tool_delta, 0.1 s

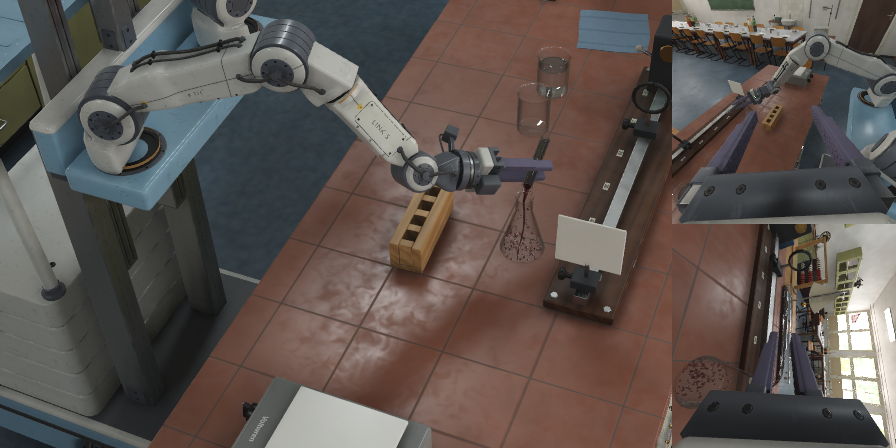R 253 1274 1420, 91 32 27, 38 -90 -20, 18. L -34 959 1789, 1 36 -93, -100 -7 -4, 80. Camera 1411, -6 69 72, 100 8 0

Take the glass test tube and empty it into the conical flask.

R500502500498500505494 L500500500
